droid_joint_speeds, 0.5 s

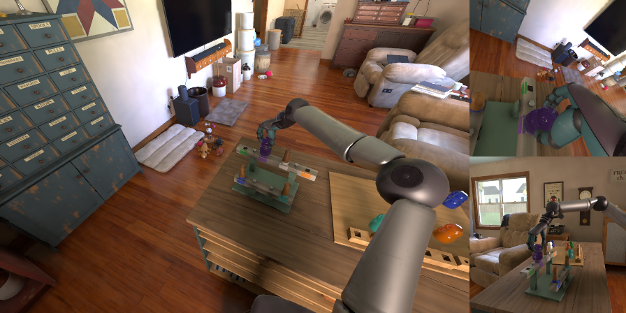R joints 5 55 60 61 -37 50 -17, 649 322 224, 2 -2 -100, 54 84 -1, 43, tips 16 17 125, 24 75 125, 7 76 126, -10 40 66, -22 39 60. Torso joints 625. Base. Camera 18 188 735, 66 30 -69, 41 -91 0

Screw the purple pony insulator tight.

[-0.02, 0.10, 0.09, -0.16, 0.07, 0.19, -0.36, 0.74, 0.008, 0.071, -0.031, -0.003, -0.037, -0.010, -0.002, -0.034, -0.014, 0.000, 0.000, -0.005, 0.002, 0.002, -0.004, 0.000, 0.000, 0.000, 0.000]
